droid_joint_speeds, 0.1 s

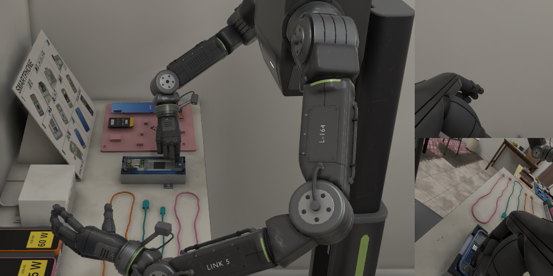R joints -7 54 -29 102 84 -58 -75, 289 -238 45, -9 1 -100, 6 100 1, 0, tips 18 37 67, 15 39 104, 6 36 63, -9 34 56, -19 33 50. L joints 6 48 -31 78 19 47 114, 510 270 249, 30 -94 17, -91 -34 -23, 81, tips 13 10 103, 18 -89 104, 3 -89 105, -11 -90 102, -24 -88 86. Torso joints 880. Base. Camera 450 1328 971, -13 -87 -48, -99 14 3

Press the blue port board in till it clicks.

[0.03, -0.05, -0.02, -0.10, 0.01, -0.01, -0.07, 1.00, 0.000, 0.000, 0.000, 0.002, -0.010, -0.004, 0.000, 0.000, 0.000, 0.000, 0.000, 0.000, 0.000, 0.000, 0.000, 0.02, -0.01, -0.01, -0.01, -0.01, -0.01, 0.01, 0.00, 0.000, 0.000, 0.000, 0.000, 0.000, 0.000, 0.000, 0.000, 0.000, 0.000, 0.000, 0.000, 0.000, 0.000, 0.000, -0.001, 0.000, 0.000, 0.00]
